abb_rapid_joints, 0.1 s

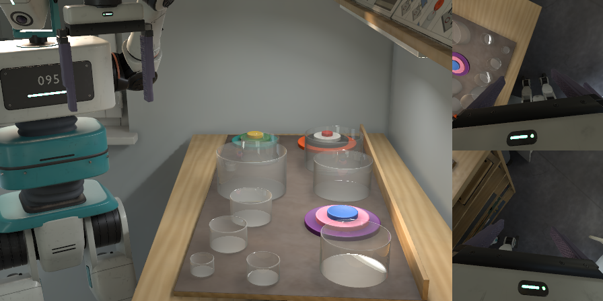R joints 97 68 -62 129 -79 108 -118, 366 -280 230, 25 0 -97, 0 -100 0, 128. L joints 137 1 -122 49 -37 102 -140, 501 51 364, 0 0 -100, 0 -100 0, 128. Torso joints 384. Base. Camera 1509 -211 603, -85 41 -32, 44 90 -2
T_ROB_R: MoveAbsJ [96.7,68.3,-62.5,129.4,-78.8,107.5,-118.0], vmax, fine, tool0;
T_ROB_R: g_MoveTo 128.0;
T_ROB_L: MoveAbsJ [136.6,0.9,-122.2,49.3,-36.9,101.7,-139.8], vmax, fine, tool0;
T_ROB_L: g_MoveTo 128.0;
Set_torso [383.8];
Set_base [0.0,0.0,0.0];

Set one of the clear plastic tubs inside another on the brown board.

T_ROB_R: MoveAbsJ [96.9,68.5,-62.3,129.7,-78.6,107.6,-117.8], vmax, fine, tool0;
T_ROB_L: MoveAbsJ [137.0,1.2,-122.1,50.1,-36.8,101.5,-139.5], vmax, fine, tool0;
Set_base [38.7,0.0,0.0];
